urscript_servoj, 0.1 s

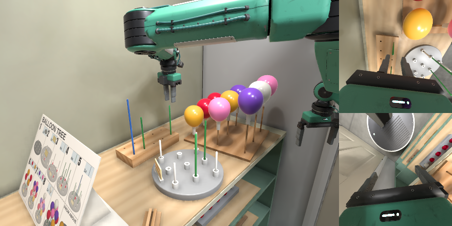R joints -36 -5 -28 136 -21 -105 46, 203 -99 121, 0 0 -100, 50 87 0, 110. L joints 84 38 -101 80 -92 76 -37, 675 258 243, -1 0 -100, -98 -20 1, 33. Torso joints 886. Base. Camera -136 722 569, 80 -45 -39, -51 -86 -5
servoj([-0.6239, -0.0912, -0.4952, 2.3821, -0.3646, -1.8258, 0.7959]) # right
rq_move(0) # right
servoj([1.4690, 0.6638, -1.7578, 1.3876, -1.6038, 1.3213, -0.6386]) # left
rq_move(179) # left
set_torso([0.886])
set_base([0.000, 0.000, 0.0000])

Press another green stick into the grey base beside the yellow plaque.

servoj([-0.6249, -0.0909, -0.4956, 2.3826, -0.3648, -1.8252, 0.7963]) # right
servoj([1.4612, 0.6477, -1.7565, 1.3529, -1.6078, 1.3128, -0.6550]) # left
set_base([0.000, 0.000, 0.0002])
